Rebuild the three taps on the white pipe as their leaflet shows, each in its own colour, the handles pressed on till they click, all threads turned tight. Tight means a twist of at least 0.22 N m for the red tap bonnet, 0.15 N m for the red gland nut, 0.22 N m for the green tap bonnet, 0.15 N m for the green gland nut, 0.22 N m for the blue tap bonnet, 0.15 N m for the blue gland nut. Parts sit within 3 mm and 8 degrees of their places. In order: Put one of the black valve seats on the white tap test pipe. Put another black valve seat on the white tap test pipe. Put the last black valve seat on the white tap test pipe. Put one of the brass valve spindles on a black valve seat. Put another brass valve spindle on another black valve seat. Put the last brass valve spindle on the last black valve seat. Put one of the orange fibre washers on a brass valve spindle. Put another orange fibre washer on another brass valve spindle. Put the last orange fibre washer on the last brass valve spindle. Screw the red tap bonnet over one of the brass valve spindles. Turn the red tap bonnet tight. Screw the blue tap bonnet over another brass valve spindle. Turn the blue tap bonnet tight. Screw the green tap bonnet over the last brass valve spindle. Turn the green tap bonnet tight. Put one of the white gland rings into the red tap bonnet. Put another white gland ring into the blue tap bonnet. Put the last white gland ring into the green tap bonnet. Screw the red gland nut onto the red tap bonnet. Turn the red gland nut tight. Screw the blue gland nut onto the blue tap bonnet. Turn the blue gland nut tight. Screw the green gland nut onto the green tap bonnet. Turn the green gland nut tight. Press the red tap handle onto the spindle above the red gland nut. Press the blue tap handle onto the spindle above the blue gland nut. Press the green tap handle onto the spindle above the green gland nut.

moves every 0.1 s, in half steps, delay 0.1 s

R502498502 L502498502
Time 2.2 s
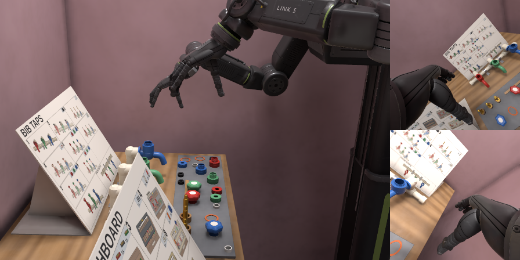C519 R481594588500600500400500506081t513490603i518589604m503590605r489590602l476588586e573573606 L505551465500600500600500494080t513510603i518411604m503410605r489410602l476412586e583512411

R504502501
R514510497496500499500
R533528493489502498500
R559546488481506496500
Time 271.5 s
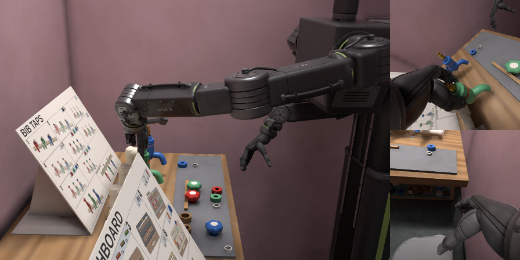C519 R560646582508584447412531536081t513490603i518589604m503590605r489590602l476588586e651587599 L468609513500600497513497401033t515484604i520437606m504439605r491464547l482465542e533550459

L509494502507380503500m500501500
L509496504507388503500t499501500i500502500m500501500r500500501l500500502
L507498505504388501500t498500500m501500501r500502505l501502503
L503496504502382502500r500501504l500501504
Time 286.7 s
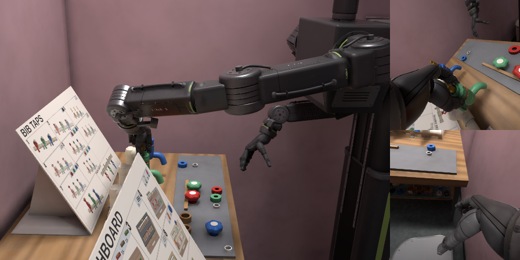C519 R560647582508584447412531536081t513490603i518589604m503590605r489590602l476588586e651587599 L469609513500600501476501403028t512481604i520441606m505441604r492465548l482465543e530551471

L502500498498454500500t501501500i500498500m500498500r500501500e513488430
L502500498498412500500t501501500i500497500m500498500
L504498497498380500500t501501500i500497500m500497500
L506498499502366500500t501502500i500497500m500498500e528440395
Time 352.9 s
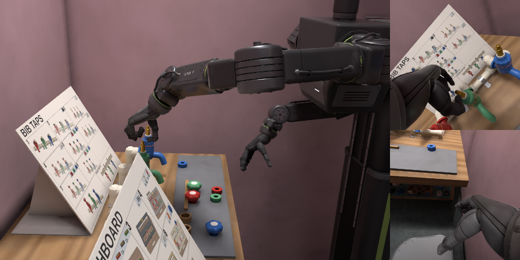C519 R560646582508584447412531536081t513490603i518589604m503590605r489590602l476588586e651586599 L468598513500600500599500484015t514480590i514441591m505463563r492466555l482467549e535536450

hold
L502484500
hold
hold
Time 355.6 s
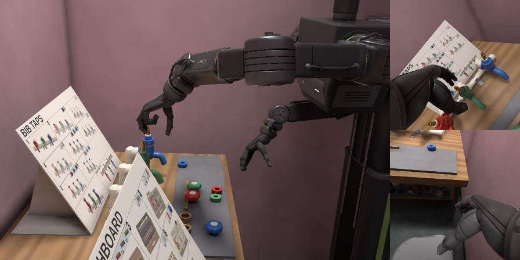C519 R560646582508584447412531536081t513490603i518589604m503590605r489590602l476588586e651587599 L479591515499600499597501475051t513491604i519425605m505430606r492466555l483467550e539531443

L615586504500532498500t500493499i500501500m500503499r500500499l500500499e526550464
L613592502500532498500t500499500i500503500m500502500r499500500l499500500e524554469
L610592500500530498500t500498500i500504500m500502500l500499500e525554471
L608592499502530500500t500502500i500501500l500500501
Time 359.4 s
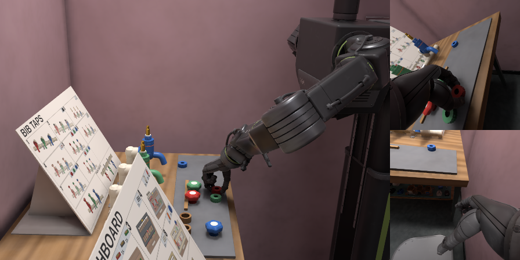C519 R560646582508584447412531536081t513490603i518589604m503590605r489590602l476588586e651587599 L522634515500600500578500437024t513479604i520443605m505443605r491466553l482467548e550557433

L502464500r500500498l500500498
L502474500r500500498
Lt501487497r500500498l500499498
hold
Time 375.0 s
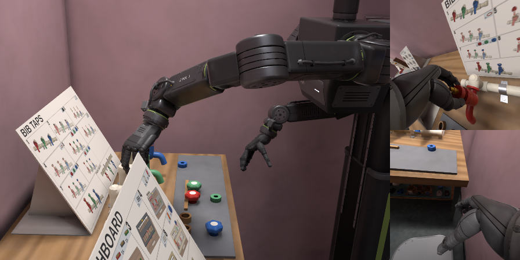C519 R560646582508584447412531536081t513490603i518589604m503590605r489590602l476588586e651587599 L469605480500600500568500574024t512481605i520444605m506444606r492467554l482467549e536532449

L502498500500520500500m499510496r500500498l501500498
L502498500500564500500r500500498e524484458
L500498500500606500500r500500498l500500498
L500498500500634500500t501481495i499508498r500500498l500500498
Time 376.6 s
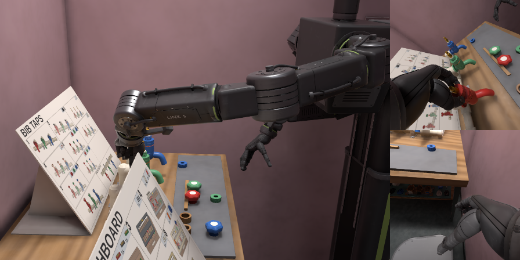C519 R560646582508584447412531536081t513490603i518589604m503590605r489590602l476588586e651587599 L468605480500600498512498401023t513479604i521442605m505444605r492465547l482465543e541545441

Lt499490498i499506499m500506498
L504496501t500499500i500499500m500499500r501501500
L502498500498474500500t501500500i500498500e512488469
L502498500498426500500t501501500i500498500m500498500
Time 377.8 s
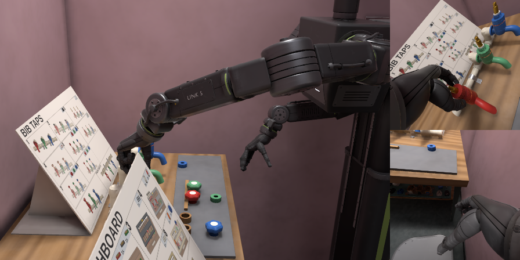C519 R560647582508584447412531536081t513490603i518589604m503590605r489590602l476588586e651586599 L469605480502600499591498458035t513485605i520437605m505437606r492467551l482467547e546531433

L498494498501374504500
L498494498499362504500t500496500i500503500m500504500r500500502l501501503
Re500502500 L498496500498354502500t500494500i500505500m500506500e446504576
L500496502498358502500i500505500m500506500e438478598
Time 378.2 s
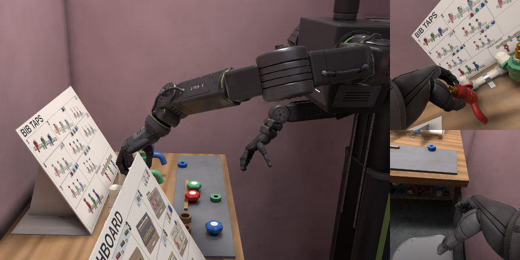C519 R560646582508584447412531536081t513490603i518589604m503590605r489590602l476588586e651587599 L469605480502600501596498526031t512483605i520438605m505439606r492466555l482467549e544535436

L502496502496396503500t500498500i500505500m500506500
L502494502t502500500i500505500m500502499
L502496502496476501500i500506500
Lt502492498i500502499m500505498
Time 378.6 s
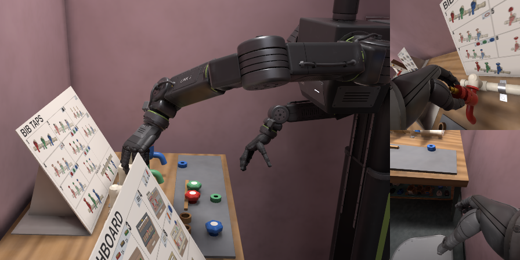C519 R560646582508584447412531536081t513490603i518589604m503590605r489590602l476588586e651587599 L469605480499600501569500572027t511483605i520443606m505443606r492466555l482468550e536532448

Lt502482496i499505498m500509497r500500498l500499499
Lt502479494i499507497m499510496l500500498
L502498500500524500500t502480495m499510497r500500497l501500498e507490486
L500498500500570500500i499508498l501500498
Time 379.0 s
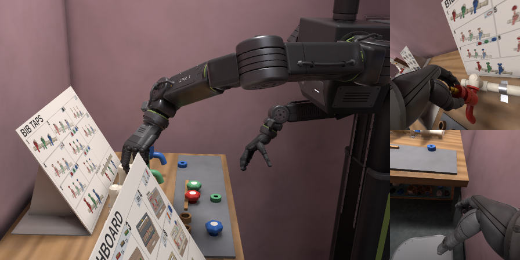C519 R560646582508584447412531536081t513490603i518589604m503590605r489590602l476588586e651587599 L469605480500600500568500574024t511480604i520444605m505444605r492466554l482467549e536532449

L500498500500612500500t503482495r500500498l501500498
L500498502500636500500t503480495i499508498r500500498l500500498e552486422
L502498502502638500500t503477493i499509497m500511495r500500498l500500498
L502498502502630500500t502475492i498511497m500512495r500500498l500500498
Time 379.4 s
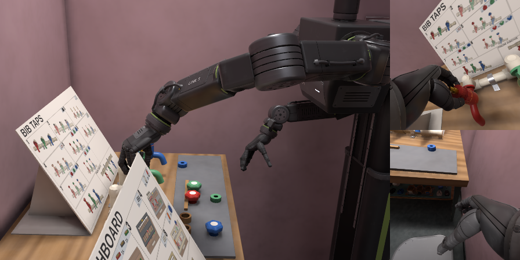C519 R560646582508584447412531536081t513490603i518589604m503590605r489590602l476588586e651587599 L469605480501600500597499524023t512480605i520444605m505445606r492467551l483467546e541530440

L502498502502618500500r500500498
L500496502502608502500i498512496r500500498l500499498
L500496502503602504500i499513496r500499498
L500496502503600504500
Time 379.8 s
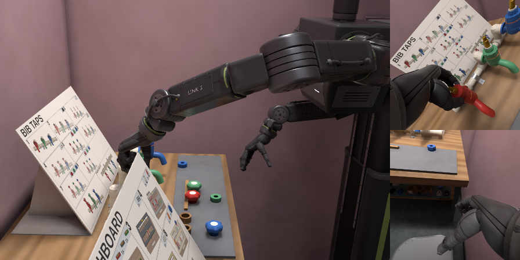C519 R560646582508584447412531536081t513490603i518589604m503590605r489590602l476588586e651587599 L469605480502600499591498459023t511479604i520443605m505444605r492467549l482467544e546529434

L500496500502610502500
L500496502502626502500
L502496502502642502500t502476492r499499499l500499500
L503498504504648501500
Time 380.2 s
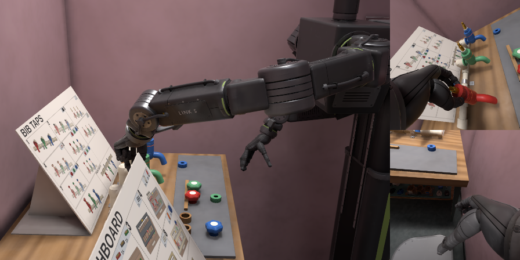C519 R560646582508584447412531536081t513490603i518589604m503590605r489590602l476588586e651587599 L468605480501600498549497413022t512479604i521443605m505445605r492466548l482466543e545541435

L505496503506618501500
L505496503504572499500t500479493i497513496m500511496l500499499
Lt500491498i499506499m500505499l500500499
L504498501t501500500i500499500m500499500l500501500
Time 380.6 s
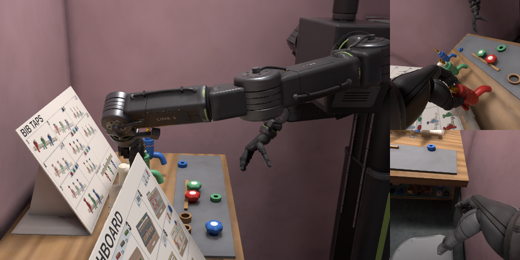C519 R560647582508584447412531536081t513490603i518589604m503590605r489590602l476588586e651587599 L468605481500600501491501400022t512479604i521443605m505444606r491465547l482465543e536548451

L504498499498468500500t501501500l500501501e515488460
L502498500498422500500t500501500i500498500m500499500
L504498497498380500500t500501500i500498500m500498500
L506498499500360500500t500503500i500496500m500496500e566450393
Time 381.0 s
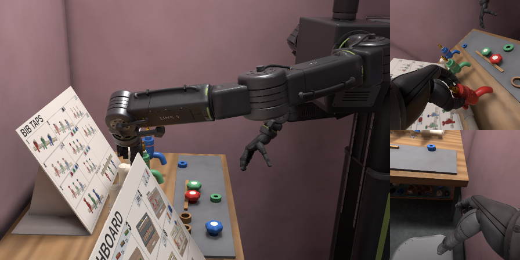C519 R560647582508584447412531536081t513490603i518589604m503590605r489590602l476588586e651586599 L468605480500600498512498401027t512481605i521440606m505443606r491465547l481466543e538547447

L506496501502364502500t501504500i499495500m500495500r500500503l501501502
L505496505505378503500t501503500r500501503l501501505e527412464
L505498505505392505500t500501500i499500500r500501506l501501504e507414493
L505498505505396503500m500499499e500444502
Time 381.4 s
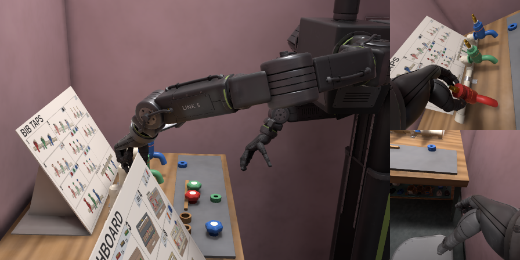C519 R560646582508584447412531536081t513490603i518589604m503590605r489590602l476588586e651587599 L468605480501600497576497436035t513485605i520435606m505438606r491466550l482467546e546537433

L505498503505396503500r500500504l500500501e498486502
L502496502503390504500l500500501
L500494500501376504500l500500501
L498494500499364504500t500497500i500504500m500502500r500500501l500500502e461510551
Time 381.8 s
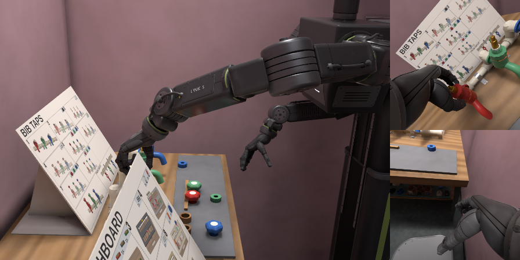C519 R560646582508584447412531536081t513490603i518589604m503590605r489590602l476588586e651587599 L469605480502600500599498489035t512484605i520437606m505437605r491466555l482467548e546531434

L498496500498354502500t500494500i500506500m500505500e446508576
L500498502498358502500i500506500e441486595
L502496502496396503500t501500500i500506500m500505500
L502496502t502500500i500506500m500505500
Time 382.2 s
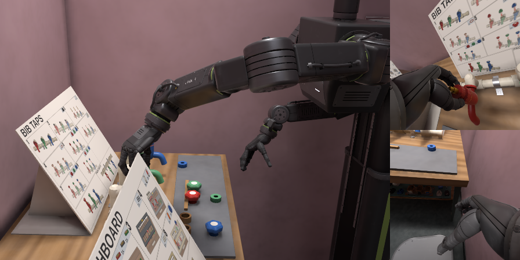C519 R560646582508584447412531536081t513490603i518589604m503590605r489590602l476588586e651586599 L469605480500600502579499561027t511482605i520442606m505442605r491466555l482467550e539532443

Li500501499
L504498499498492498500t501497499i499503499m500500499
Lt501488497i499506498m500504498r500500499l501500499
Lt502479494i498511497m500508497r500500497l501500498
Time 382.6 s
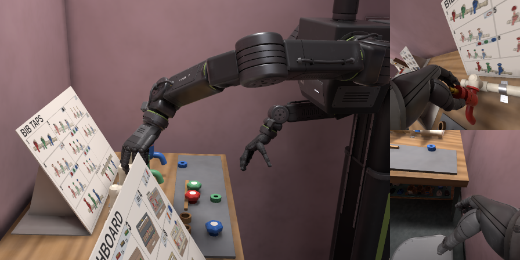C519 R560646582508584447412531536081t513490603i518589604m503590605r489590602l476588586e651587599 L469605480500600500568500574026t512483605i520444606m505443605r491466555l482467550e536531449

Lt502475492i498514496m500511496
L504498499500504500500l501500498
L502498500502542500500t502479494i498513496m500509496r500500498l501500498e515488473
L502498500502588500500t502484496i498510497m500507497r500500498
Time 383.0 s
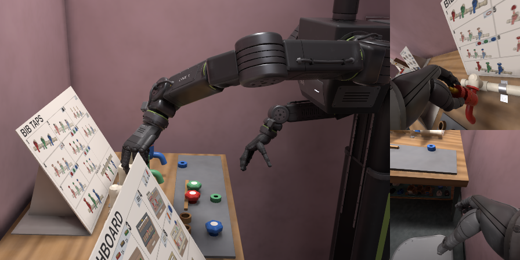C519 R560646582508584447412531536081t513490603i518589604m503590605r489590602l476588586e651587599 L469605480500600500569500573023t512480604i521445606m505444605r491466553l483467548e536531450

L502498500502624500500t502483496i498511497r500500498l500500498
L502498500500640500500t502480494m500508497r500500498l500500498e550490425
L502498500500634500500t502477493i498513496m500509497r500500498
L502498500500622502500t501476493r500500498l500500498
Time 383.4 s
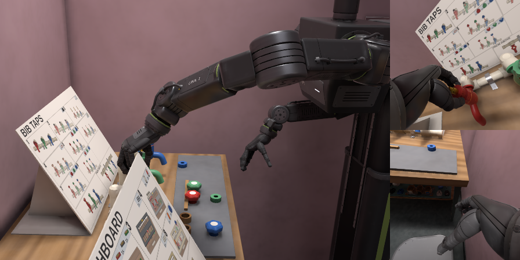C519 R560646582508584447412531536081t513490603i518589604m503590605r489590602l476588586e651587599 L469605480501600500599499516023t513480604i521445606m505444604r492466550l482467545e541529440

L502498500502612502500m500510496r500499498l500499498
L500496498502604502500t501477493i497514495
L498496498502600502500
L498496498502602502500
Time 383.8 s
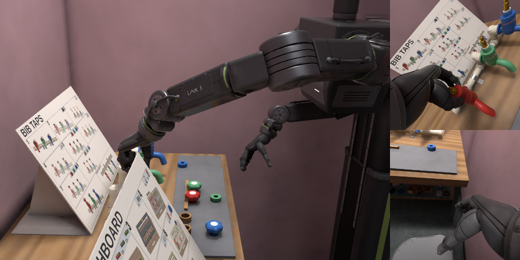C519 R560647582508584447412531536081t513490603i518589604m503590605r489590602l476588586e651587599 L469605481502600499589498455023t512480604i521445606m506444605r492465548l482466543e546529434

L500496498502616502500m499510496r500499499l500499500
L500496500504632501500
L500498500506644501500
L500498500506640501500
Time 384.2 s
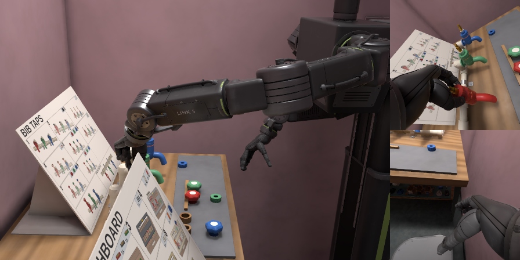C519 R560646582508584447412531536081t513490603i518589604m503590605r489590602l476588586e651587599 L468605481501600497543497410022t514479605i521444606m505444604r492465547l482465543e544541436

L502496502506604501500
Lt498484495i497513496m500507497
L502498502502524500500t499495499i499504499m500503499
L502498500500500500500t500501500i500499500m500499500
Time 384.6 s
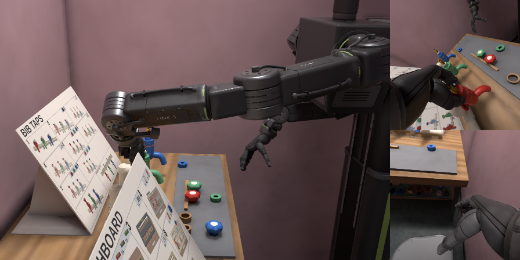C519 R560647582508584447412531536081t513490603i518589604m503590605r489590602l476588586e651587599 L468605481500600500491500400023t515479605i521443606m505444604r492465547l482465543e536548451

L500498500500456500500t500501500m500499500e524486446
L500498500500408500500t500502500i500498500m500498500
L502498498500372500500t499502500i500498500m500498500
L506498499502358502500t499504500i500495500m500495500r500500501l500500501e564438400
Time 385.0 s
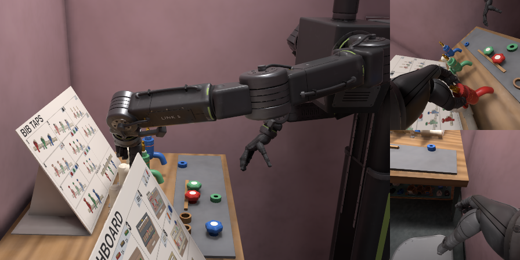C519 R560647582508584447412531536081t513490603i518589604m503590605r489590602l476588586e651587599 L468606480500600498518498402028t515482605i521440606m505442605r492465547l482465543e538546446

L506496501505368503500t498503499i499496499r500501504l500501503
L507496505505384503500t498502499i499498499r500501503
L507496505505398503500t498500500r500501506l501502504
L507498505504402501500i499501500e497450507
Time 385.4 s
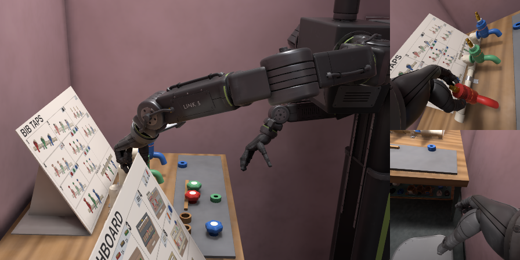C519 R560646582508584447412531536081t513490603i518589604m503590605r489590602l476588586e651587599 L468606480501600498579498439035t514485604i521436605m505438605r492466551l482466546e546535434

L507496503504400501500l500501503e497486505
L502496502502392502500r500500502
L498494498501378504500
L498496500499364504500t500497500i500503500m500502500l500500501e460514553
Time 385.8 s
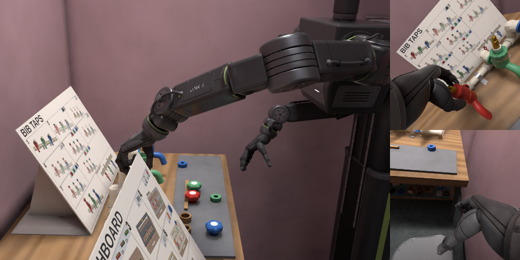C519 R560646582508584447412531536081t513490603i518589604m503590605r489590602l476588586e651587599 L469606480502600500600498491034t513484605i520437605m505438605r492466555l482467549e546530434

L498496500497354505500t500495500i500504500m500504500
L502496502496360503500t500495500i500504500e443496593
L503496504496400503500t500500499i500504500m500504501
Lt501500500i500504501m500504501
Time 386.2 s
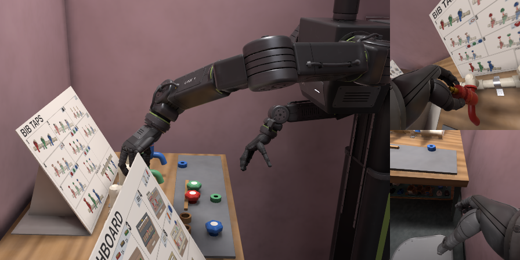C519 R560646582508584447412531536081t513490603i518589604m503590605r489590602l476588586e651587599 L469605480501600501583499556029t512482605i520441605m505441605r492466555l482467550e539532444

L502498502498478500500i500504500m500504500
Li500501500m500501499
Lt501490498i499504498m500505498r500500499l501500499
Lt502480495i499508497m500509496r500500497l501500498
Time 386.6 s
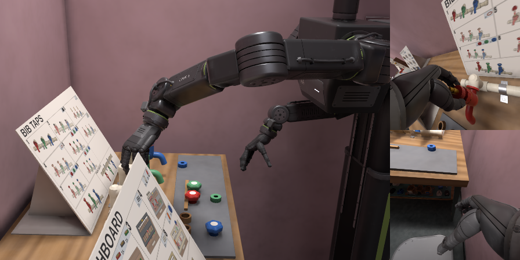C519 R560646582508584447412531536081t513490603i518589604m503590605r489590602l476588586e651587599 L469605480500600500567500574027t512483605i520443606m505443605r492466555l482467550e536531450

L502498500500530498500t502476492i499511496m500512495
L502498500500574500500t502478493i499511497l501500498e527488452
L500498500500616500500t502478493i498512497m500513496r500500498l501500498
L502498500500638500500t502477493i498511497r500500498e550482425
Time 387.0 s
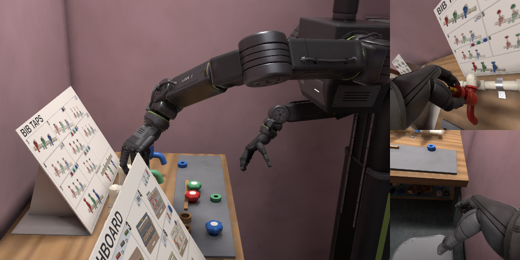C519 R560646582508584447412531536081t513490603i518589604m503590605r489590602l476588586e651587599 L469605480500600500582500557023t513480604i520445605m505444605r492466553l483467547e537530447

L502498500500638500500m499512496r500500498l500500498
L502498500502626500500r500500498l500500498
L502498500502614502500
L500498500502604502500t501477493m500512495r500500498l500499498
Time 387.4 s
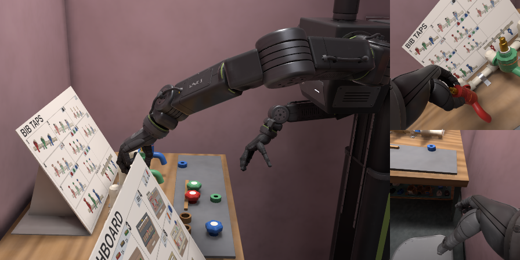C519 R560646582508584447412531536081t513490603i518589604m503590605r489590602l476588586e651587599 L469605481502600499599498486023t513480604i520444605m504444605r492466550l483467545e544528437

L500498500503598504500
L500498500503596504500
L500498498502606502500t500477492r499499499l500499499
L500498500502624500500
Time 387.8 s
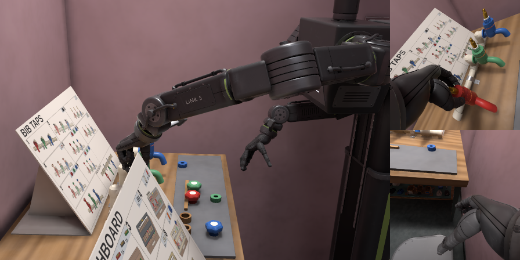C519 R560646582508584447412531536081t513490603i518589604m503590605r489590602l476588586e651587599 L469605481501600498577498436023t514480604i520444605m505444605r492466549l482466544e546533433

L500498500504640499500
L500498502506648499500
L500498502506620501500t498478493i498513496r500499499l500499500
L503498504506576501500t498480494m500511496
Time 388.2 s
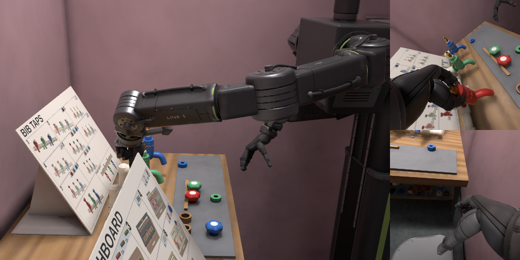C519 R560646582508584447412531536081t513490603i518589604m503590605r489590602l476588586e651587599 L468605481500600498512498401023t515479604i520443605m505444605r491465548l482466543e540546442

Lt498490497i499506498m500505498
Lt500499500i500499500m500499500r500501501l500501500
L500498500498474500500t500501500i500498500e514488467
L500498500498426500500t500501500i500498500m500499500
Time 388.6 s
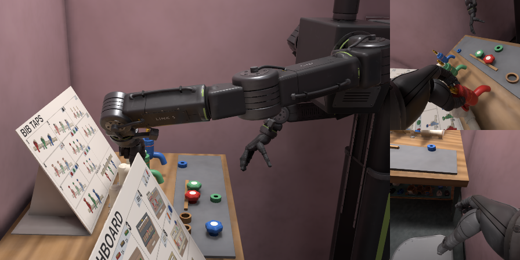C519 R560646582508584447412531536081t513490603i518589604m503590605r489590602l476588586e651587599 L468605481500600500489500401026t515481604i520442605m505443605r491465548l482465543e535548453

L502498498498384500500t500501500i500498500m500498500
L505498497502362500500t500503500i500497500m500496500e568446391
L506496501504362501500t499503500i500496500m500495500r500500502l500500501
L507496503505376503500t498502500r500500503l501501504
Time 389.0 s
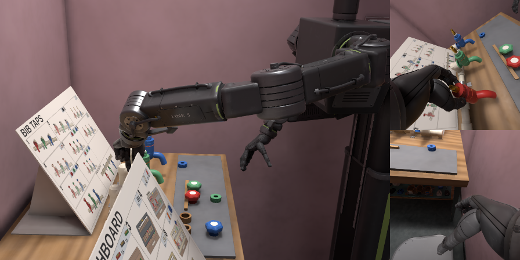C519 R560646582508584447412531536081t513490603i518589604m503590605r489590602l476588586e651587599 L468606480501600497548497412031t515483604i520439605m505440605r491466548l482466543e543544438

L507496505505390503500i499499500e512420487
L507498505505398503500r500499504e502448500
L505498505504396501500m501500500e504492497
L502496502503390504500i500501500l500500501
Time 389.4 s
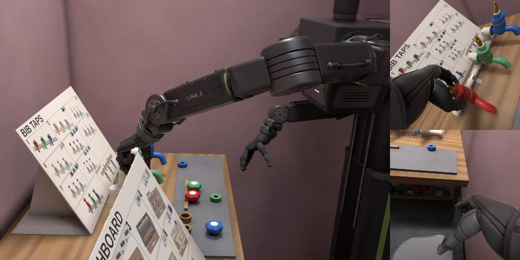C519 R560646582508584447412531536081t513490603i518589604m503590605r489590602l476588586e651587599 L469606480502600499591498458034t513484604i520437605m505438605r492465552l482467547e546531434

L498494500501378504500r500500502l500500501
L498494498499366504500t500498500i500502500m500503500r500501502l500500503
L498496500499356504500t500495500i500505500m500505500e447516572
L500496502496356503500i500505500m500505500e441492593
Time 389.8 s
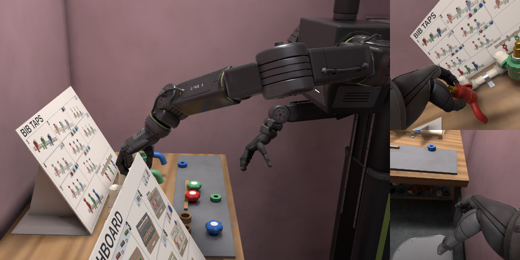C519 R560646582508584447412531536081t513490603i518589604m503590605r489590602l476588586e651587599 L469606480502600501597498524032t513484604i520438605m506439605r492466555l482467549e544534436

L502496502496390503500t500496500i500505500m500505500
Lt500501500i500505500m500505500
Lt501499500i500501500m500501500e487494525
Lt502490498i500504499m499504498r500500499l500500499
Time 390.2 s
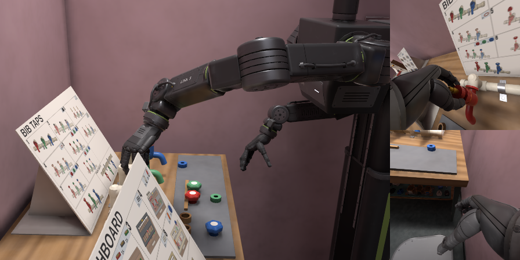C519 R560647582508584447412531536081t513490603i518589604m503590605r489590602l476588586e651587599 L469605480499600500569500572027t512483605i520443606m506443606r492466555l482467550e537533448

Lt503480495i499508497m499508496r500500497l500500498
Lt503474492i498511496m499511495l501500498
L502498502500520500500t503476492l501500498
L500498500500564500500t503476492i498512497m500511496r500500498l501499498e524486458
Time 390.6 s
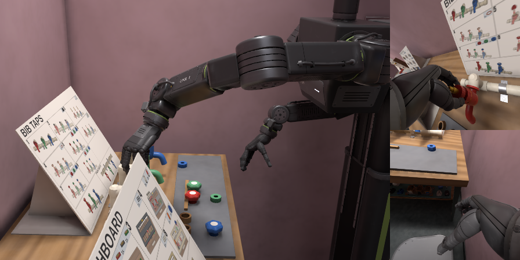C519 R560646582508584447412531536081t513490603i518589604m503590605r489590602l476588586e651587599 L469605480500600500568500573023t512480604i520444605m505444605r492466553l482467548e536532449

L500498500500606500500r500500498
L500498500500634500500r500500498l500500498
L502498500500640500500t502476492i499512496r500500498l500500498e549486431
L502498502500632500500
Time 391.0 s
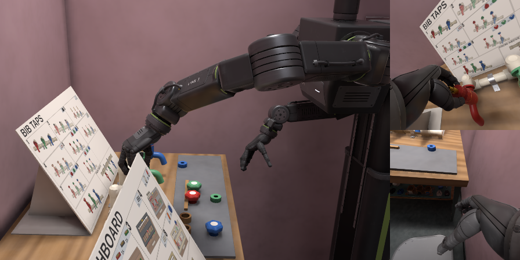C519 R560646582508584447412531536081t513490603i518589604m503590605r489590602l476588586e651587599 L469606480501600500597499526023t513480604i520443605m505445605r492466551l482466546e541531441

L502498502502620500500r500500498l500500498
L500498502502608502500
L500496500503602504500
L500496500503600504500r500499499l500499499
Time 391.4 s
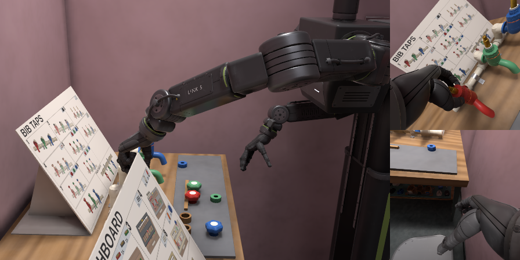C519 R560647582508584447412531536081t513490603i518589604m503590605r489590602l476588586e651587599 L469606481502600499594498467023t513479604i520443605m505444605r492466549l482466544e546529435

L500496500502610502500
L500496502502626500500
L500498502504640499500t500477492i498513496r500499499
L500498502504646499500
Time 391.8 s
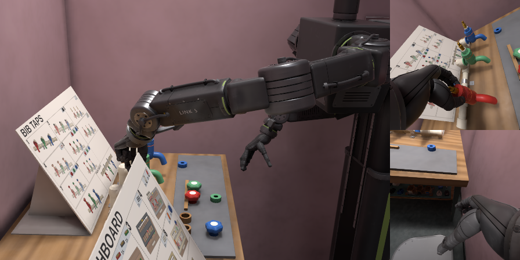C519 R560646582508584447412531536081t513490603i518589604m503590605r489590602l476588586e651587599 L468606480501600497551497414023t515479604i521443605m505445605r492465548l482465543e545540435

L503496504506620501500t498478493
L505496503506576501500t497479493m500510496
Lt498490497i499507498m500505498
Lt501500500i500499500m499500500
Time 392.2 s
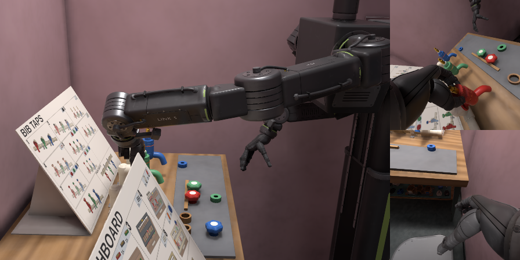C519 R560647582508584447412531536081t513490603i518589604m503590605r489590602l476588586e651587599 L468606481499600500494500400023t514479604i521443605m505445605r492465547l482465543e536548450

L502498500498474498500t501501500m500499500e511490471
L500498500498426498500t501501500i500498500m500499500
L502498498498384498500t500501500i500498500m500498500
L505498497500362500500t500502500i500496500m500497500e566448391
